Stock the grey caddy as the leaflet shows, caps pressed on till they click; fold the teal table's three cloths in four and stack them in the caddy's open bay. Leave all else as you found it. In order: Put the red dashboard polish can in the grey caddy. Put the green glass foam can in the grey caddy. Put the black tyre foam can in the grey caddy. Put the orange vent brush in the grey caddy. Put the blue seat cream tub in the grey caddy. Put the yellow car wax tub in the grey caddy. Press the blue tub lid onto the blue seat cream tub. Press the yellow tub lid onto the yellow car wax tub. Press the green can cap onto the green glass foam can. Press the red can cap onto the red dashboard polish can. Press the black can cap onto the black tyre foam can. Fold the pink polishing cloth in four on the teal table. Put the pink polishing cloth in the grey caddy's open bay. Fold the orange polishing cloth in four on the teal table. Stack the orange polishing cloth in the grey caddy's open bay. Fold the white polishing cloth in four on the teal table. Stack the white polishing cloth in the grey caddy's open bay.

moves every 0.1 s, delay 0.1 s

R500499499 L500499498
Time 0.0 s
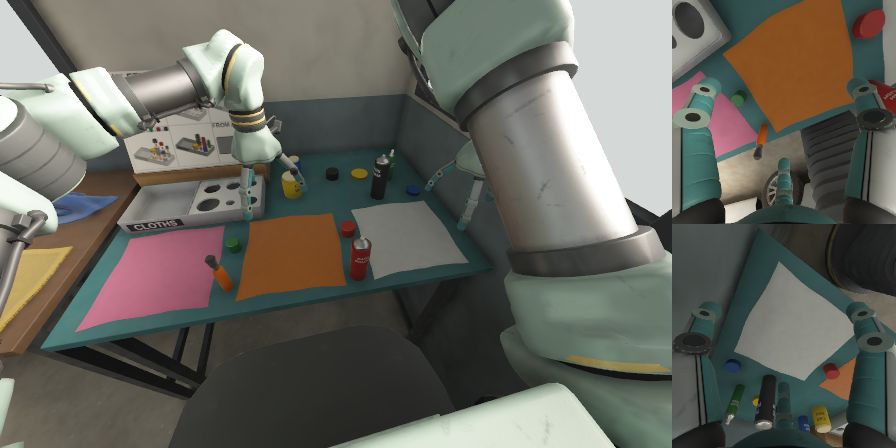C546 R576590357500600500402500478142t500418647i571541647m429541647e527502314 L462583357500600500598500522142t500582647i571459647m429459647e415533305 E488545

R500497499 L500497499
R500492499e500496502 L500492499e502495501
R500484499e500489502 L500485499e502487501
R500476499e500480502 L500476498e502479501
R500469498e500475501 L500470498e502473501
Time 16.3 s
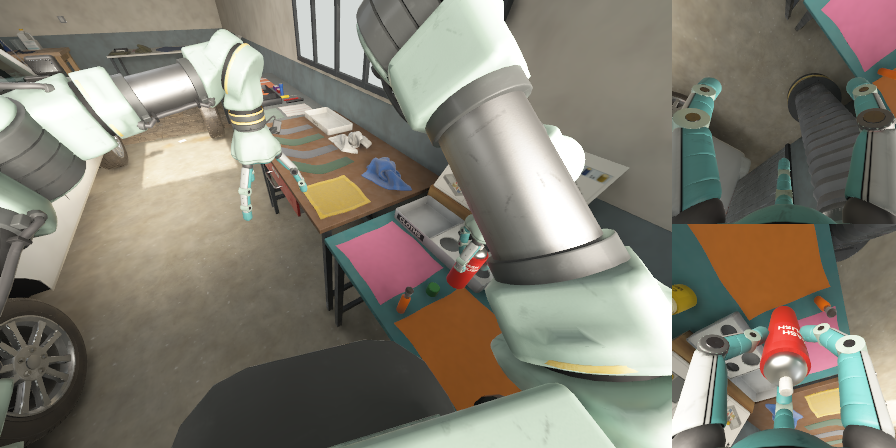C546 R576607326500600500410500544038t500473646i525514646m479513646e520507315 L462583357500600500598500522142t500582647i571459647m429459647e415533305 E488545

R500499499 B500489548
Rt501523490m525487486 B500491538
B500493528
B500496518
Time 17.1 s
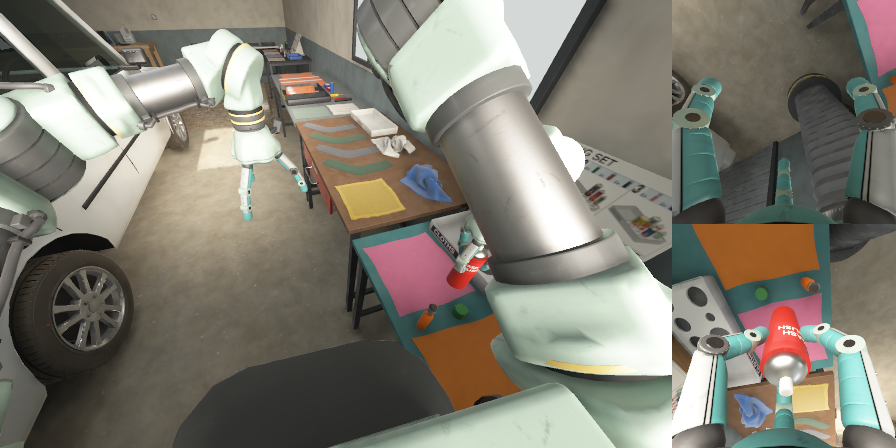C546 R576607326500600500410500544038t500473646i525514646m478513646e520507315 L462583357500600500598500522142t500582647i571459647m429459647e415533305 E488545

R502499499
R509501501500501500500
R519503504500502500500
R532506508500503500500
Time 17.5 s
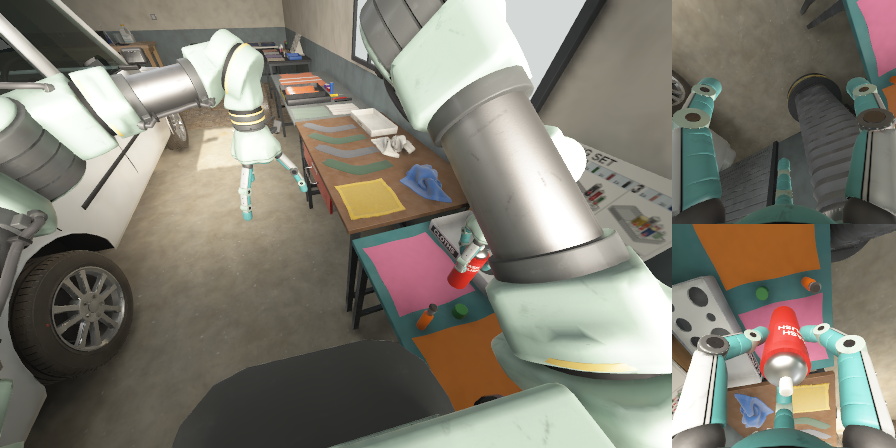C546 R577608326500600500410500544038t500473646i525514646m478513646e521507315 L462583357500600500598500522142t500582647i571459647m429459647e415533305 E488545

R543509511500504500500
R549511513500505500500e546516524
R552511514500506500500e548516522
R552511514501506499500e548517519
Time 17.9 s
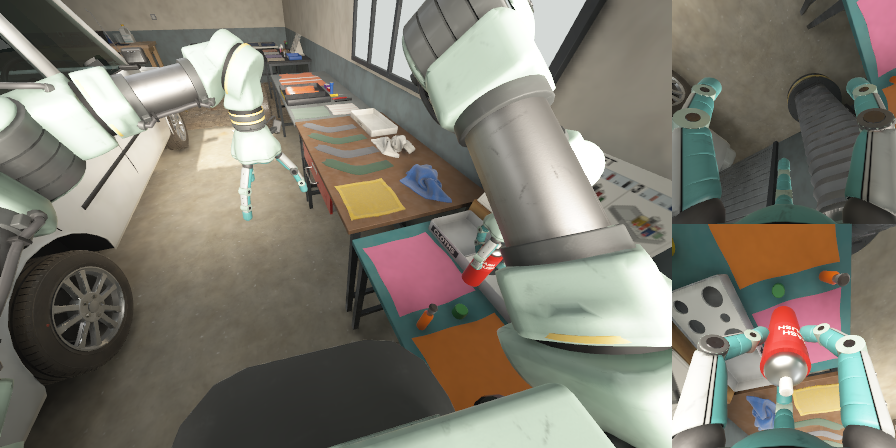C546 R590611330500600499412500548038t500473646i525514646m478513646e532510322 L462583357500600500598500522142t500582647i571459647m429459647e415533305 E488545

R552510514501505499500
R551511513501505499500t501522490i469481482m524487487
R551510513500505500500t501522490
R551511513500505500500t501523490
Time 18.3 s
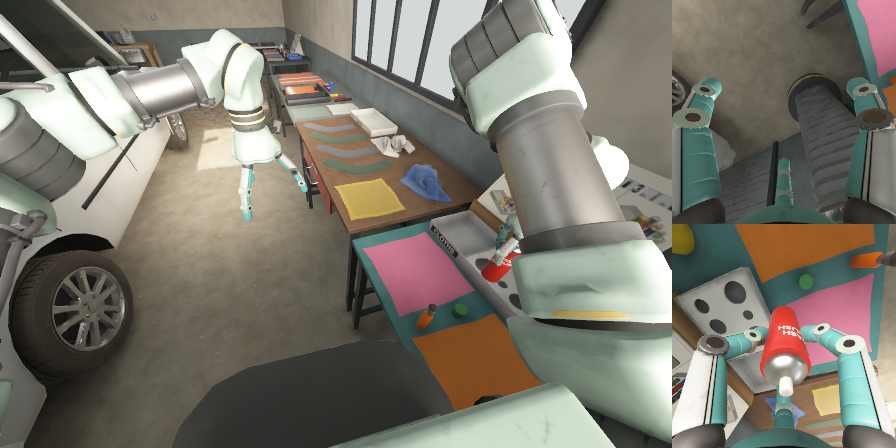C546 R607615336500600500416500554038t500473646i525514646m478513646e548515327 L462583357500600500598500522142t500582647i571459647m429459647e414533305 E488545

R551510514500505500500t501523490i469481481
R551510514501506499500t501522490e544526507
R551510514501506499500t501522490e544528505
R550510513501506499500t501522490e544527502
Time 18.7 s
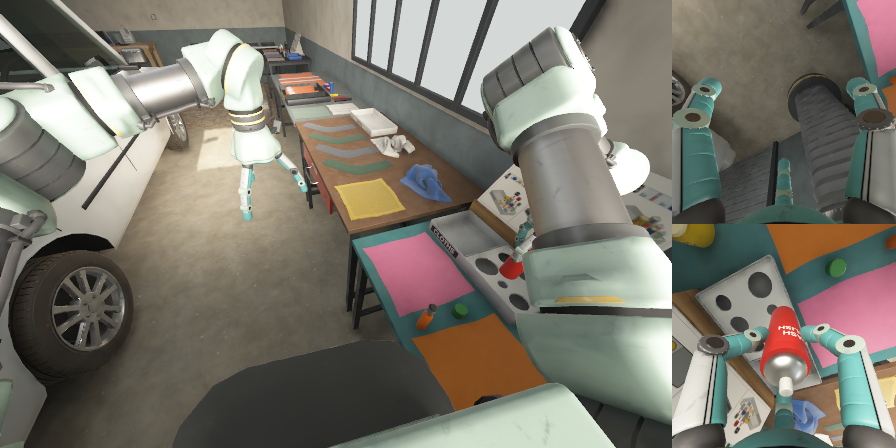C546 R624620340500600499419500559038t500473646i525514646m478513646e563523331 L462583357500600500598500522142t500582647i571459647m429459647e414533304 E488545

R550511513500505499500t501523490
R549512513500505499500t501523490m524488487
R547515513501505499500t501522490
R540520511t501522490
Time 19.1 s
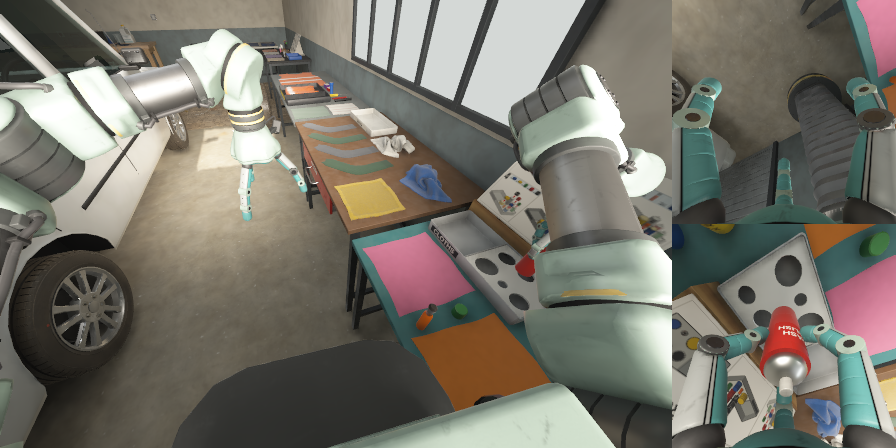C546 R640624345500600499423501563038t500473646i525514646m478513646e577532331 L462583357500600500598500522142t500582647i571459647m429459647e414533305 E488545

R530523508501502500500t501522490
R519522505t501522490
R512517502t501522490
R505509500t501522490
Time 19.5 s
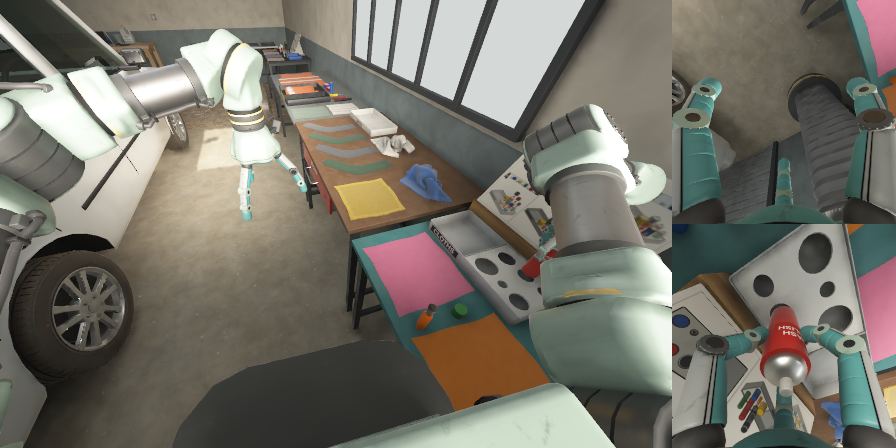C546 R650632349500600499424500565038t500473646i525514646m478513646e588543330 L461583357500600500598500522142t500582647i571459647m429459647e414533304 E488545

R502503499t501522490
Rt501522490
Rt501522490
Rt501522490m524488488
Rt501522490
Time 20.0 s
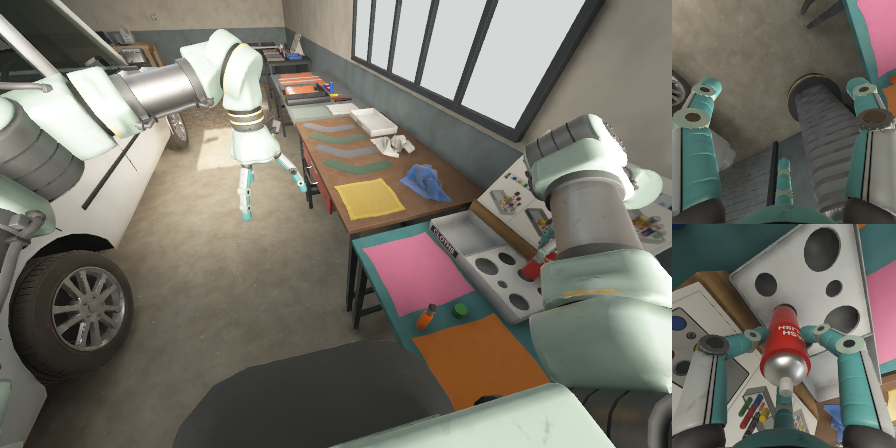C546 R652634349500600500424500565038t500473646i525514646m478513646e590546329 L461583357500600500598500522142t500582647i571459647m429459647e414533304 E488545

Rt501522490
Rt501522490
R498496499t501522490
Rt501522490i469480480
Rt501522490
Rt501522490i470480481m524489488
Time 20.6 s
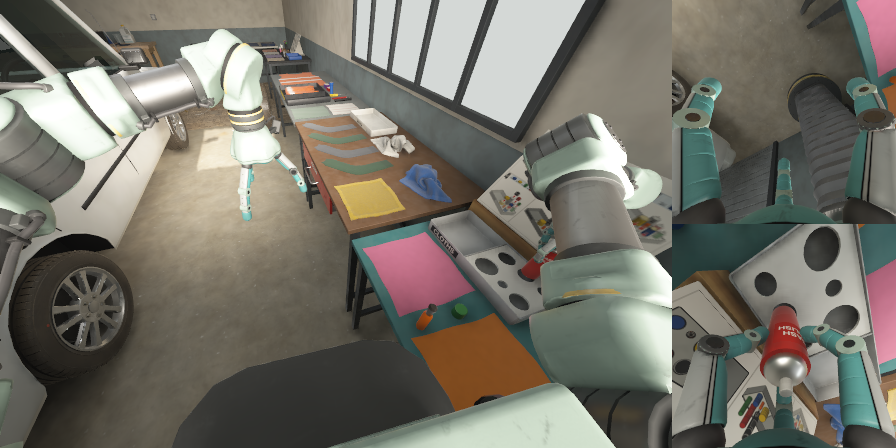C546 R652634349500600500424500565038t500473646i524514646m478513646e590546329 L461583357500600500598500522142t500582647i571459647m429459647e414533304 E488545

Rt501522490
Rt501522490
Rt501522490
Rt501522490 E492500
Rt501522490 E469498
Rt501522490m523489488 E435496
Rt501522490 E400494
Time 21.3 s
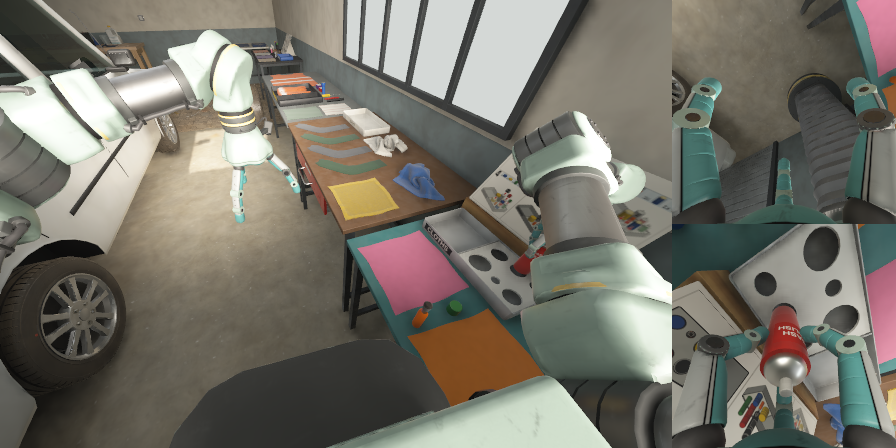C546 R648634353500600500422500563038t500473646i525514646m478513646e587546332 L458583355500600500597500525142t500582647i571459647m429459647e412533302 E486545

Rt501522490 E376493
Rt501522490 E366493
Rt501522490 E375493
Rt501522490 E400494
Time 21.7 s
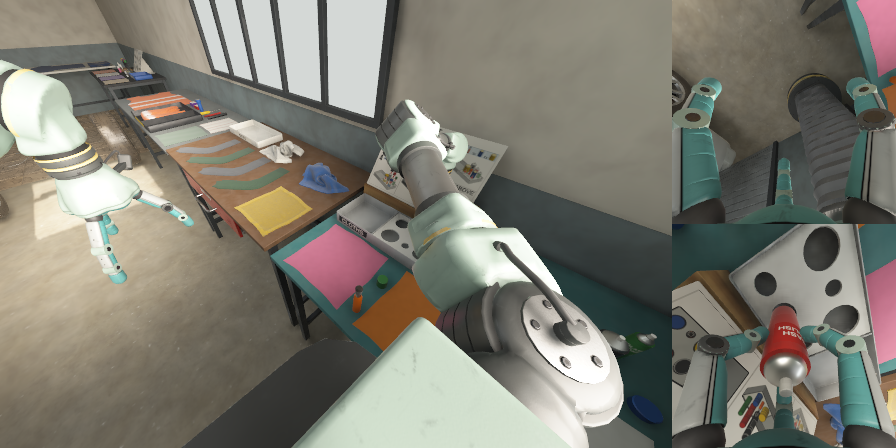C544 R581634405500600500403500523038t500473646i524514646m478513646e535546359 L409583324500600500577500564142t500582647i571459647m429459647e390533256 E460543

Rt501522490 E437496
Rt501522490
Rt501522490
Rt501522490
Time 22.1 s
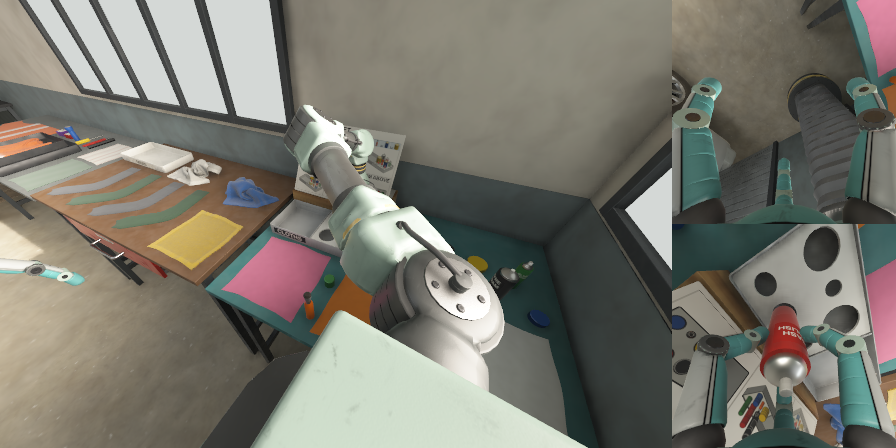C543 R519635421500600500401500489038t500473646i524514646m478513646e491547363 L383584288500600500551500586142t500582647i571459647m429459647e388534217 E441542

Rt501522490
Rt501522490
Rt501522490
Rt501522490
R500500498t501522490
R500502498t501522490
R500505498t501522490
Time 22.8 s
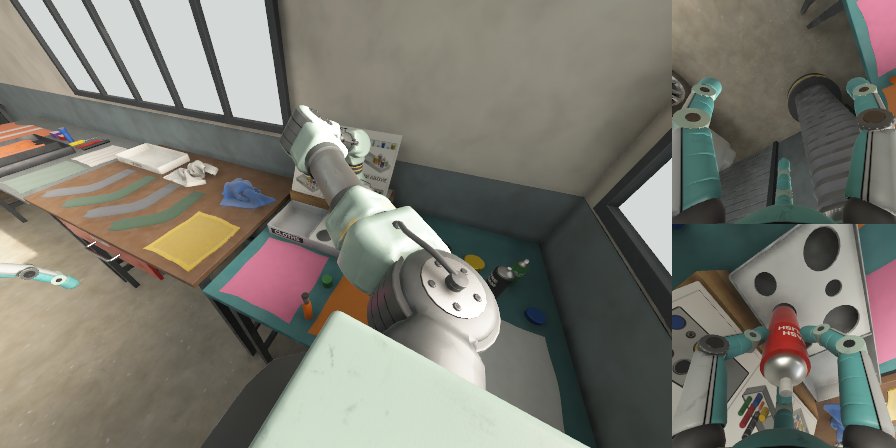C543 R516635421500600500401500488038t500473646i524514646m478513646e489547362 L382584286500600500549500587142t500582647i571459647m429459647e389534216 E440542

R500506498t501522490
R500507498t501522490
R500507498t501522490
R501506498t501522490
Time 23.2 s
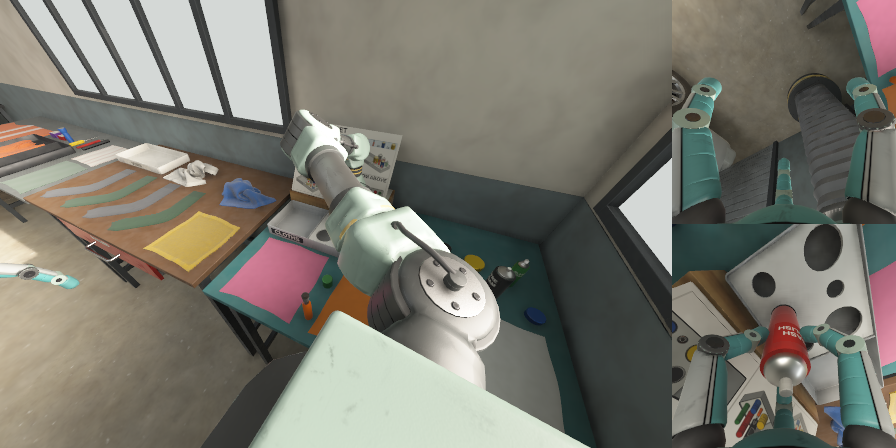C543 R516638421500600500401500488038t500473646i524514646m478513646e489549363 L382584286500600500549500587142t500582647i571459647m429459647e389534216 E440542

R501505498t501522490
R500503498t501522490m524490488
R500501498t501522490
Rt501522491
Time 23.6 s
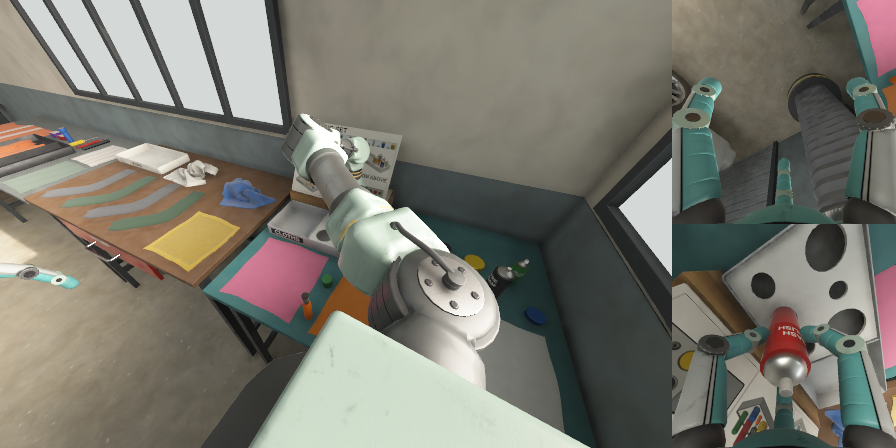C543 R516640421500600500401500488038t500473646i525514646m478513646e489551363 L382584286500600500549500587142t500582647i571459647m429459647e389534216 E440542

Rt501522491
Rt501522490
Rt501522490i470480482
R501499499t501522490
R501502499t501522490
R501507499t501522490
